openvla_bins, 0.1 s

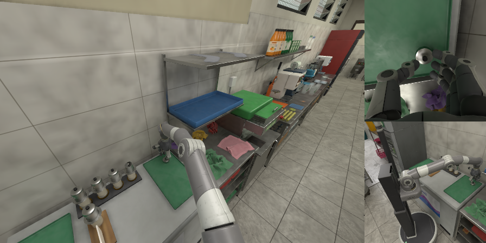R -136 272 1108, -5 80 60, -50 -54 67, 28, tips 0 -26 176, 30 24 178, 0 25 178, -30 24 178. Base. Camera 902, 0 -84 -53

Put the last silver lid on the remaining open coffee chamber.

128 134 132 128 128 128 47 128 128 128 128 128 128 128 128 128 128 128 128 128 128 128
